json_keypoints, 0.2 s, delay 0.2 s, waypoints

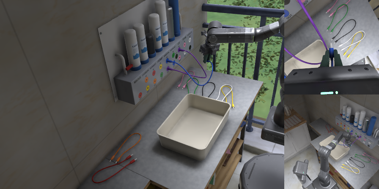R 552 40 1145, 24 -8 -97, -49 -87 -5, 12. Base. Camera -15 1428 1992, 51 -64 -58, -83 -54 -13
{"arm": {"points": [522.9, 49.5, 1261.0, 559.7, 54.3, 1145.7, 543.7, 26.1, 1144.0]}, "base": [0.0, 0.0, 0.000]}

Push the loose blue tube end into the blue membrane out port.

{"arm": {"points": [568.3, 94.6, 1255.6, 623.0, 98.9, 1148.4, 620.3, 78.7, 1148.2]}, "base": [1.0, 0.0, -0.001]}
